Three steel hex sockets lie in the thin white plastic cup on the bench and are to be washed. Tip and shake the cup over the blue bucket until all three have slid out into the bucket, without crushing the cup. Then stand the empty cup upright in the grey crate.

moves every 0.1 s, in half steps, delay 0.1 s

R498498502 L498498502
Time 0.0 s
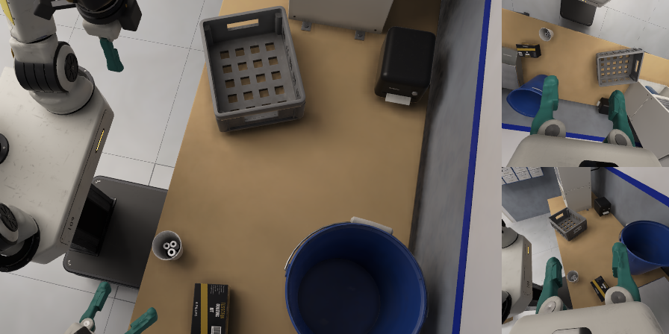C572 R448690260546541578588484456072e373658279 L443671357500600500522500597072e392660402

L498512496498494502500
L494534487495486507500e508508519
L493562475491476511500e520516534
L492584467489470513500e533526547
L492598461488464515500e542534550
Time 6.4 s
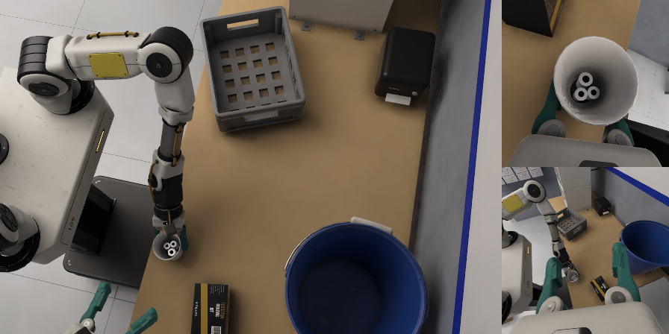C572 R448690259546541578588484456072e373658279 L437811297497569428400500505055e450709375

hold
L498500502500500500504
hold
hold
hold
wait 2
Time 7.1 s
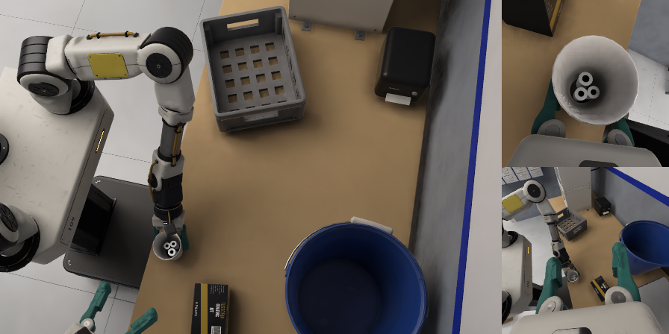C572 R448690259546541578588484456072e373658279 L437811297497570428400500505058e450709375

L500498500500500500496
hold
hold
L498498502
hold
L498498502500500500495
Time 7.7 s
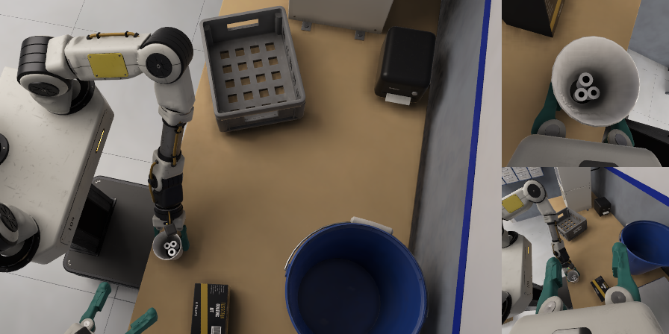C572 R448690259546541578588484456072e373658279 L437811297497570428400500505056e450709375

hold
hold
L498498502500500500496
L498498502500500500509
L498498502500500500490
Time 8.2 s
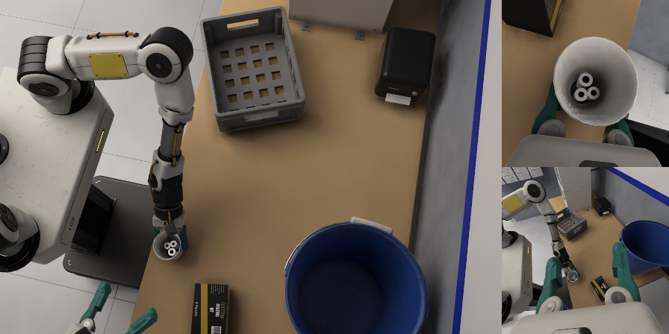C572 R448690259546541578588484456072e373658279 L437811297497570428400500505054e450709375

hold
hold
L498498502500500500509
hold
hold
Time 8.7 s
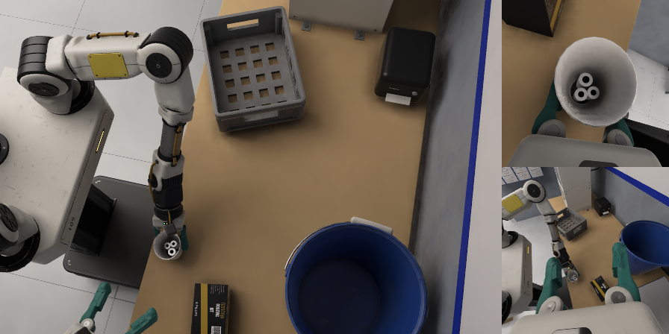C572 R448690259546541578588484456072e373658279 L437811297497570428400500505052e450709375

hold
hold
L498498500500500500504
hold
hold
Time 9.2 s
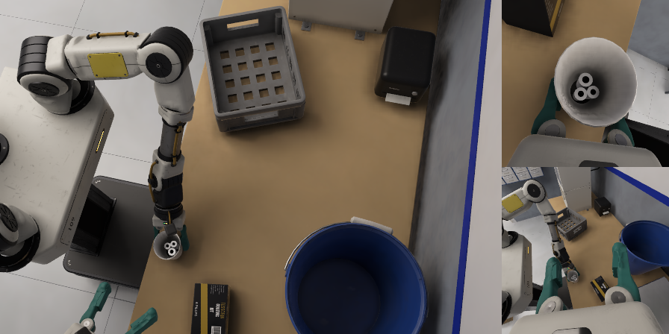C572 R448690259546541578588484456072e373658279 L437811297497570428400500505058e450709375

hold
L498500502500500500494
hold
hold
hold
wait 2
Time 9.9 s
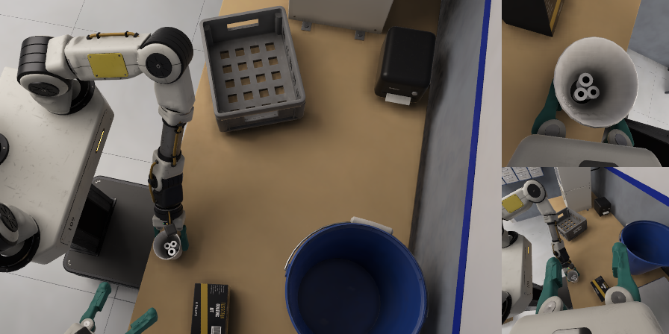C572 R448690259546541578588484456072e373658279 L437811297496570428400500505054e450709375

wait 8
L498498502500500500505
hold
hold
hold
hold
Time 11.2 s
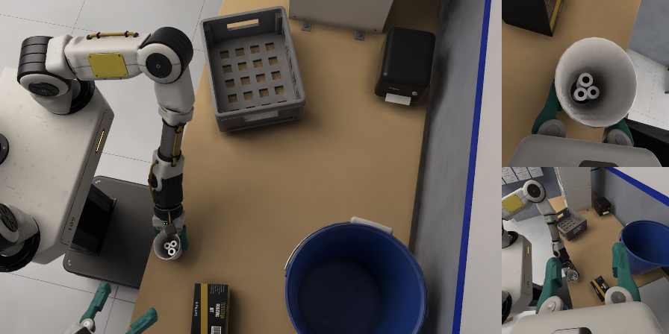C572 R448690259546541578588484456072e373658279 L437811297496570429400500505058e450709375

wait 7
L498502500
L498508500e502514504
hold
L500502502
hold
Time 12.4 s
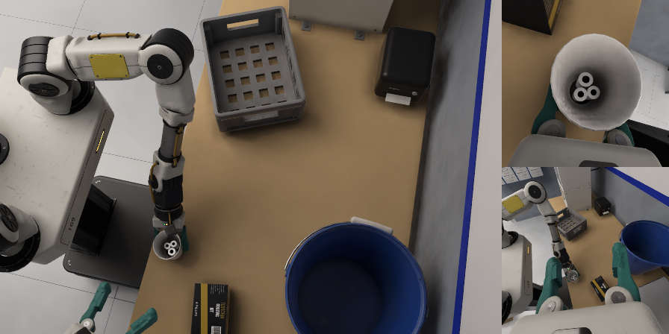C572 R448690259546541578588484456072e373658279 L437812297496570428400500505058e451711376

hold
hold
L498500502
L498500502498500500492
hold
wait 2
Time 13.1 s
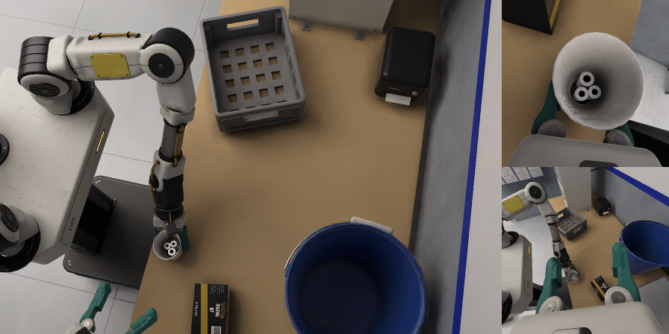C572 R448690259546541578588484456072e373658279 L437812297496569428400500505055e451711377

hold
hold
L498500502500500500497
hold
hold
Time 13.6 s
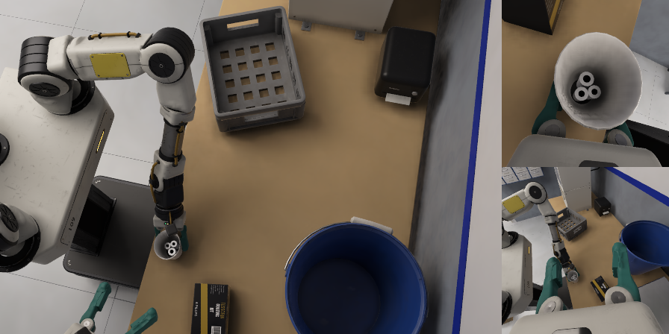C572 R448690259546541578588484456072e373658279 L437812297496569428400500505051e451711377

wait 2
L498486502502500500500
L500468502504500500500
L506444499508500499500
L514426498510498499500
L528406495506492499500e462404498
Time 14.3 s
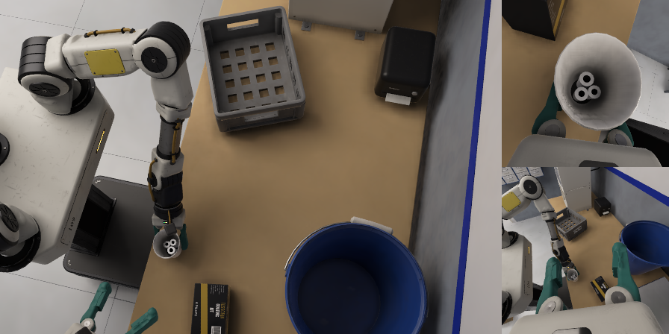C572 R448690259546541578588484456072e373658279 L439804297497572431400500504052e448701375

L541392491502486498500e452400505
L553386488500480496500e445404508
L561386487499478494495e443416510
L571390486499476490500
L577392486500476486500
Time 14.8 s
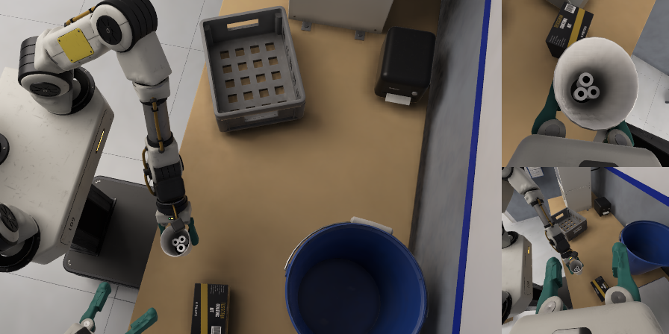C572 R448690259546541578588484456072e373658279 L452778294510573432401503489054e435679377

L583398485502478484500
L587400482502480482500
L591404482504480479500
L593408484506482477500
L597412483509482475500
